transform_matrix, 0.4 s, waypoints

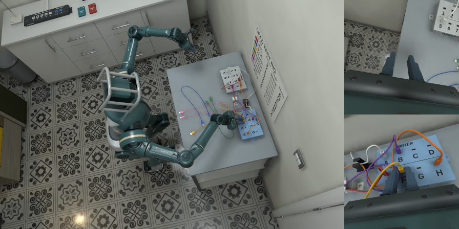R 704 -186 55, 76 1 -65, 0 -100 -2, 20. L 525 356 177, 44 0 -90, 0 -100 0, 29. Base. Camera 404 -770 1699, -7 41 -91, 97 -19 -16
right matrix: 0.650 -0.004 0.760 0.704 -0.015 -1.000 0.008 -0.186 0.760 -0.017 -0.650 0.055; gripper: 0.020
left matrix: 0.898 -0.001 0.440 0.525 -0.001 -1.000 0.000 0.356 0.440 -0.001 -0.898 0.177; gripper: 0.029
base: 0.000 0.000 0.000

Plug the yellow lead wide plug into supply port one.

right matrix: 0.649 -0.004 0.760 0.625 -0.016 -1.000 0.009 -0.186 0.760 -0.018 -0.649 0.133
